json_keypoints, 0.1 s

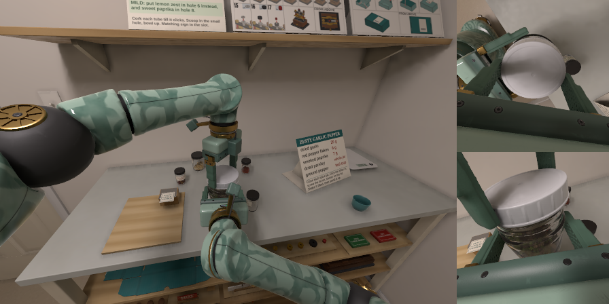R 549 -37 172, 98 -4 -17, -4 -100 -1, 84. L 548 -40 232, 0 1 -100, 77 -64 0, 89. Base. Camera 170 -11 507, 87 -10 -48, -12 -99 0
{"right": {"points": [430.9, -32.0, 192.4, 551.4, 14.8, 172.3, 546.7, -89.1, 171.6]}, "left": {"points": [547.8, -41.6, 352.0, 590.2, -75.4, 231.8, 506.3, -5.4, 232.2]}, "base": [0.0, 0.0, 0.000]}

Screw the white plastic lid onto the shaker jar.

{"right": {"points": [430.9, -31.9, 192.6, 551.1, 9.9, 172.6, 546.9, -84.0, 172.0]}, "left": {"points": [547.6, -40.5, 348.4, 586.1, -71.2, 228.3, 509.9, -7.5, 228.6]}, "base": [0.1, 0.0, 0.000]}
